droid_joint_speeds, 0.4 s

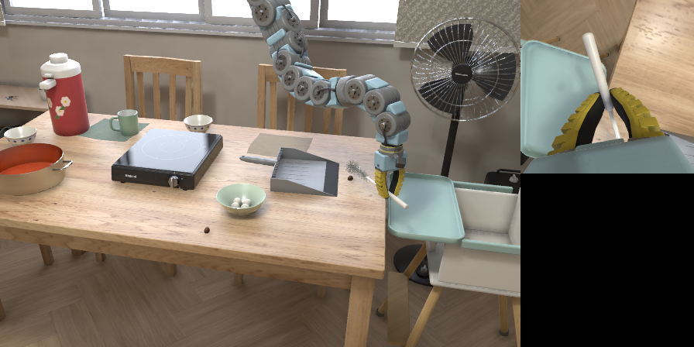R joints -65 12 13 18 19 -35 25, 509 464 68, 10 6 -99, 52 -86 0, 10. Torso joints 314. Base. Camera 1860 350 819, -87 -18 -46, -20 98 0

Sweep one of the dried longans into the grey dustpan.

[-0.21, -0.05, -0.06, 0.11, 0.03, 0.01, -0.73, 0.96, 0.000, 0.000, 0.000, 0.000]
